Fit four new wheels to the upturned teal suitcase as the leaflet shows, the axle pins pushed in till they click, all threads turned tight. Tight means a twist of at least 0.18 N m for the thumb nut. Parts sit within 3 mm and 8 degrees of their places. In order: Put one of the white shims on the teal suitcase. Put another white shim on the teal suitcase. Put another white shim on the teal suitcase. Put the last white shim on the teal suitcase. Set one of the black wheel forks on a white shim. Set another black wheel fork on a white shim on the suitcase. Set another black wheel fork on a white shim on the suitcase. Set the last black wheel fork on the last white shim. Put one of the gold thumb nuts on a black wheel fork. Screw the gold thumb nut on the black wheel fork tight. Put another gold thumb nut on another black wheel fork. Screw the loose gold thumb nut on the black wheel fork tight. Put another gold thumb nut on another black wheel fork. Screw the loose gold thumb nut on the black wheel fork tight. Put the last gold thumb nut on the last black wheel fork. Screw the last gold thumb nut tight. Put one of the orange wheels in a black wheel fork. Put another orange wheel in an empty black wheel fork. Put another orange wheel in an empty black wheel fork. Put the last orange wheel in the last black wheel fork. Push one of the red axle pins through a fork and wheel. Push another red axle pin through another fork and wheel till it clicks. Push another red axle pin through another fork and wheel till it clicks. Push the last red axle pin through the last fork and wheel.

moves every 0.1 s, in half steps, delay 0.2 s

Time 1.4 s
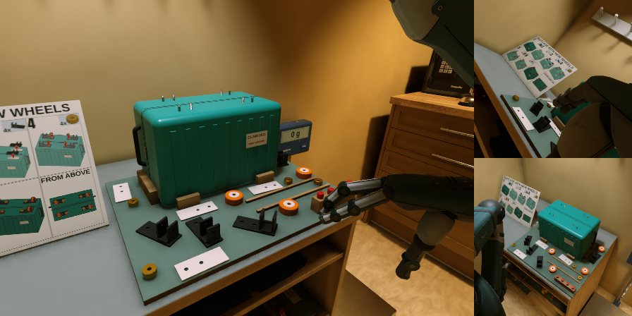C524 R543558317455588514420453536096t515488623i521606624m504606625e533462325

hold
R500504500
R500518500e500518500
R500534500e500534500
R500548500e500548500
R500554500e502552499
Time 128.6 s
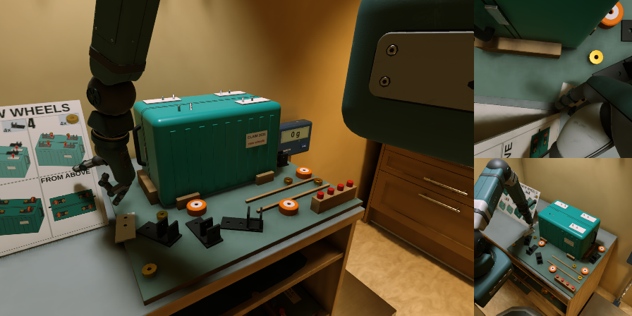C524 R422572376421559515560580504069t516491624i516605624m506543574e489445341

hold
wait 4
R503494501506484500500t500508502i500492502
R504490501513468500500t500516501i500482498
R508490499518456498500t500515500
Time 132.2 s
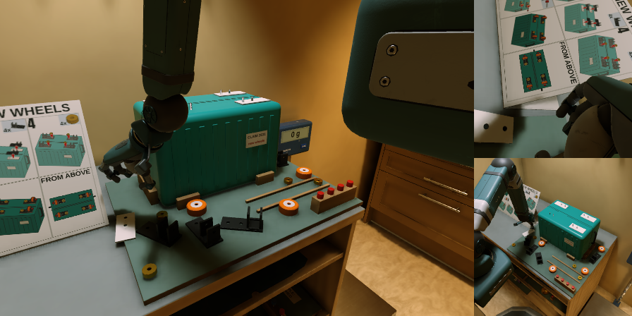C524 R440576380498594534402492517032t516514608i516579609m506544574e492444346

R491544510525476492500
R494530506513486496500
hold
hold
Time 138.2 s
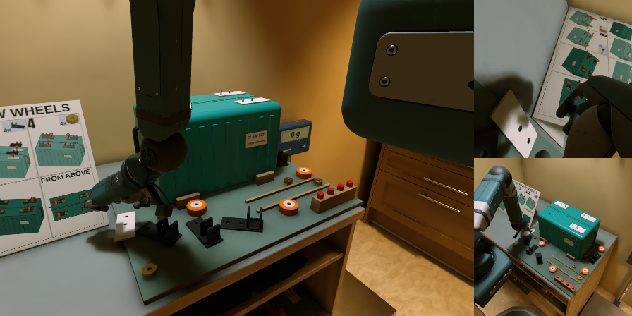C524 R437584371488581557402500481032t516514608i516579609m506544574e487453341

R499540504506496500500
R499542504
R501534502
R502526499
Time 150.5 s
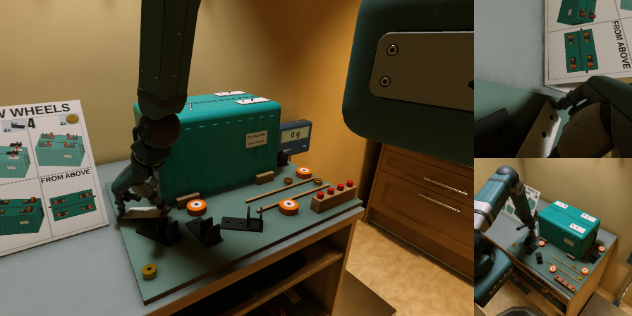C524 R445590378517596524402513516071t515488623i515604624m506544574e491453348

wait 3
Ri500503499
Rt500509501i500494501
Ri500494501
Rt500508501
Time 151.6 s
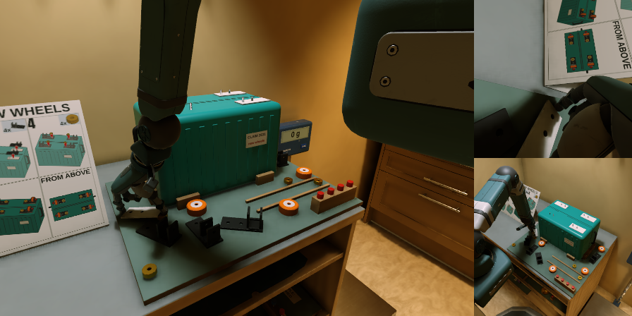C524 R444590378516596524402513516063t515494624i515601625m506544574e491453348

Rm500500497
Rt500508501m500500497
Rm500500497
hold
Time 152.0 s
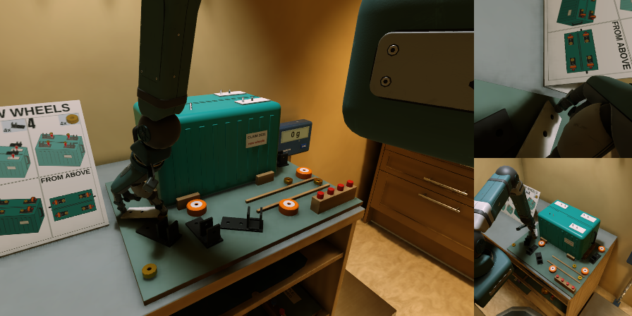C524 R444590378516596524402513516062t515495625i514599625m506544570e491453348

Rm500500497
R501500502
R501496502
R501490502m500501498
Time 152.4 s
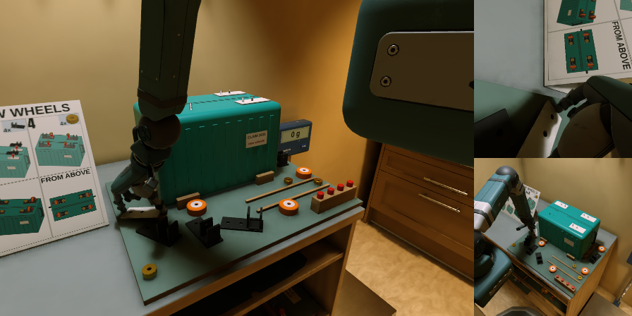C524 R444590378516596524402513516061t515495624i514599625m506544566e491452348

R501486502
R501482502i501496501
R500480500t500502500
R500482500
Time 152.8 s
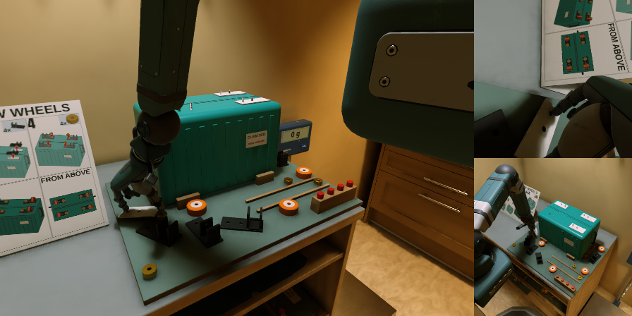C524 R445587378517596524402513516051t515502626i515592627m506545565e492450348

Rt500499499i500503499m500499510
Rt500499499i500503498
Rt500500499
Rt500502499i500499499
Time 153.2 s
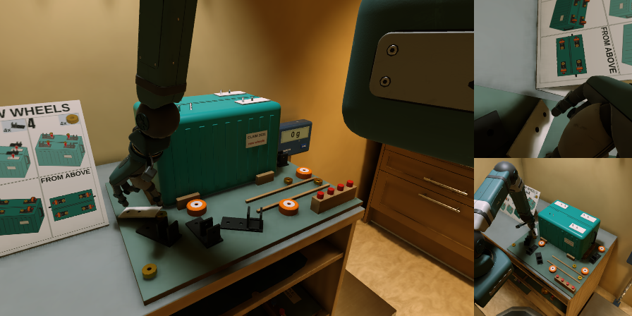C524 R445585378517596524402513516051t515502625i515593626m507543572e492448347

Rt500504500i500495500
Rt500505500i500494500
Rt500505500i500494500
Rt500504500i500495500
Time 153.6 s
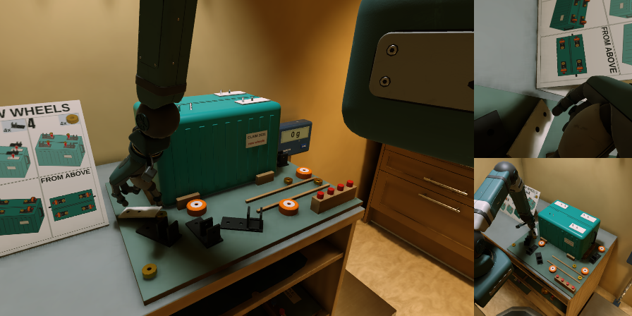C524 R445585378517596524402513516046t515506624i515589625m506544574e492448348

Rt500504500i500494500
Rt500504500i500495500
Rt500504500i500495500
Rt500504500i500495500
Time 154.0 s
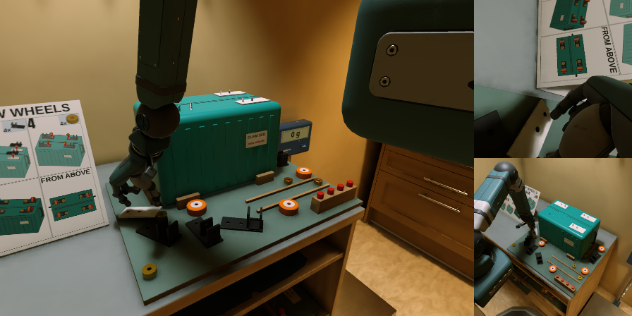C524 R445585378517596524402513516037t515511624i515582625m506544574e492448348

Rt500503500i500495500
Rt500503500i500495500
Rt500504500i500495500
Rt500504500i500495500
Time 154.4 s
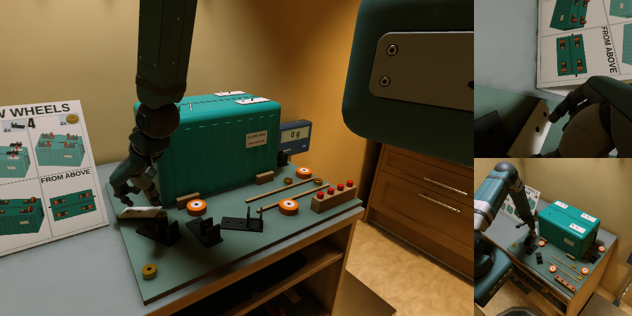C524 R445585378517596524402513516031t515515624i515576625m506544574e492448348

Rt500504500i500495500
Rt500504500i500495500
Rt500504500i500495500
Rt500504500i500495500
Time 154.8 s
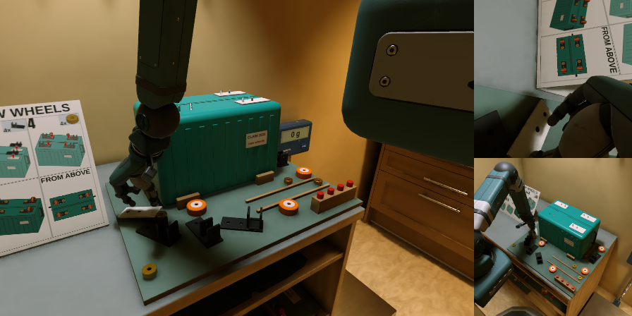C524 R445585378517596524402513516023t515519624i516570625m507544574e492448348

Rt500504500i500495500
Rt500505500i500495500
Rt500505500i500495500
Rt500505500i500495500
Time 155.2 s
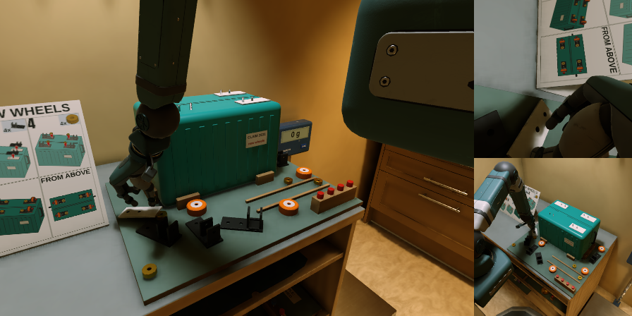C524 R445585378517596524402513516015t515524624i516564625m507544574e492448348

Rt500505500i500495500
Rt499505500i500495500
Rt500505500i501495500
Rt500505500i501494500
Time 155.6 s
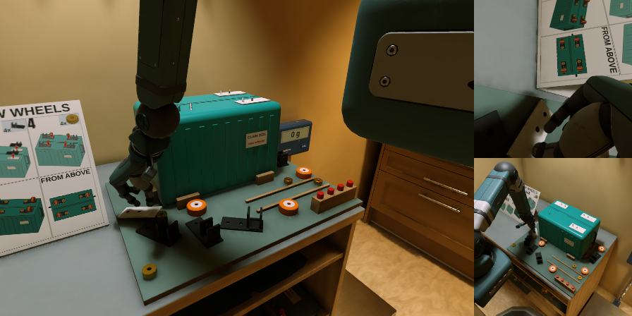C524 R445585378517596524402513516007t515530625i516558626m507544574e492448348

Rt500505500i501494500
Rt500505500
Rt500504500
Rt499498501i499506501
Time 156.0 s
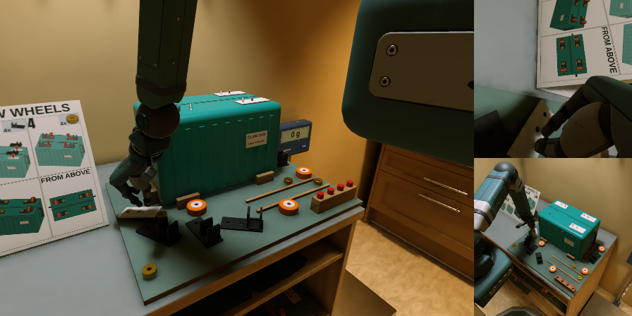C524 R445585378517596524402513516000t515535625i517552626m507544574e492448348

Rt499481503i498520503
Rt500465502i498540502
Rt501462499i499549497
Rt501470496
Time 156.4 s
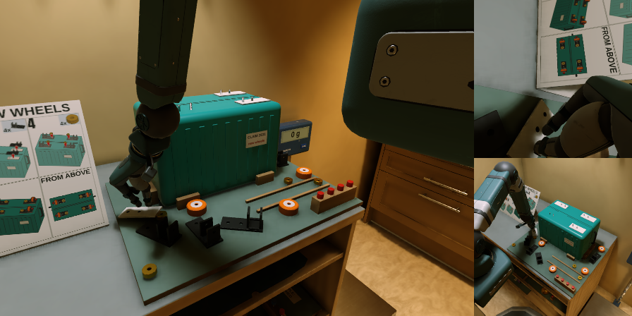C524 R445585378517596524402513516021t515520628i515568629m507544574e492448348

Rt500481496
hold
Ri500504499
hold
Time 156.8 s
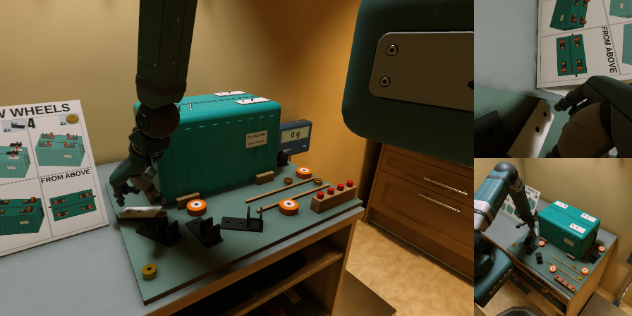C524 R445585378517596524402513516069t515490624i515603625m507544574e492448348

R501498502501502502500t500505501i500494501
R503496508503506508500t500509501i500489501
R506494511503510514500i500492501
R506494513503512516500t500506500i500496500
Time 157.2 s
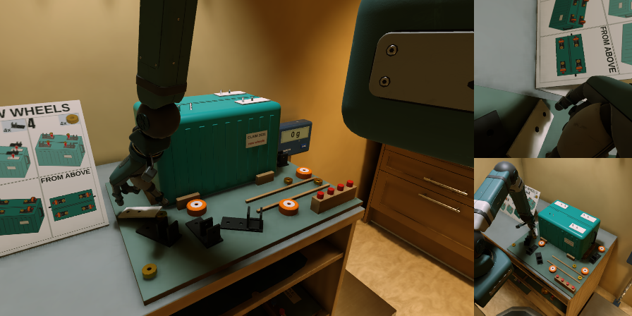C524 R445584379515596524402511517063t515493624i515598625m507544574e492448348

R507494515503512516500t500504501i500497501
R507496515503512516500t500510501i500489501m500500498
R507496515504512518500t500501500i500500499m499500500
R507496515504512518500i500503499
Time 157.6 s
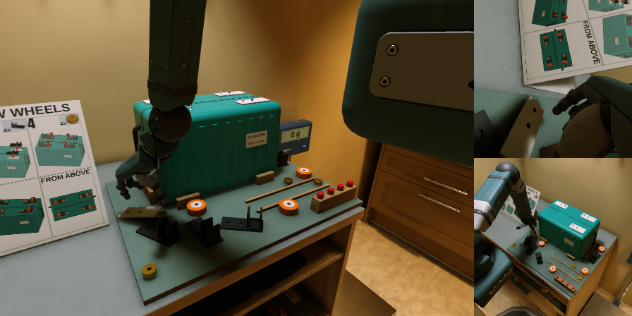C524 R446583382506597525403499526052t515501625i515591626m507544574e493448350

R507496515503510516500m500500501
R505506509501506510500
R503518503
R500522500
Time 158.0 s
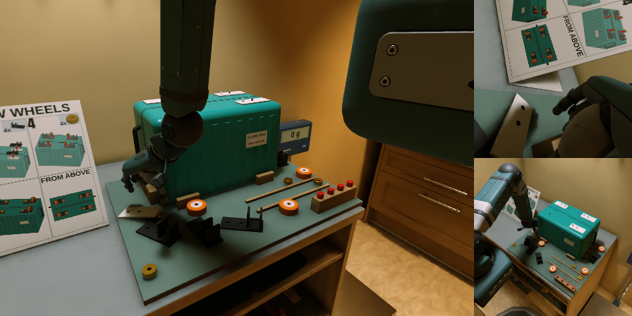C524 R446583384497596527406488533054t515500624i515594625m506544574e494450351

R500520500
R500516500
R500514500
R496510501
